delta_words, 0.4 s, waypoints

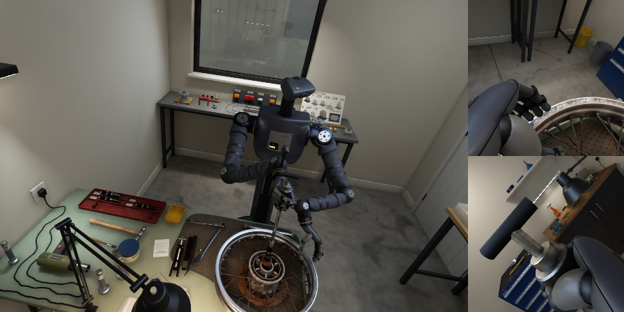R 277 610 683, 56 8 -82, -83 2 -56, 0, tips 16 52 117, 20 56 125, 5 37 119, -12 45 120, -26 65 109. L 447 989 749, -33 71 -62, -93 -14 33, 52, tips 15 -13 124, 21 -80 125, 4 -80 125, -12 -80 121, -28 -83 109. Base. Camera 1157, 6 54 84, 99 -11 0

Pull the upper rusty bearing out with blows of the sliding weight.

R right 1 up 3 away 3 tipaway 1 tipleft 1t506528482i500475488m500499499r501498499l498497499 L left 50 up 33 near 6 tipnear 10 cw 31 tipleft 6 close 1t500500500i500500500m500500500r500500500l500500500 B500500500
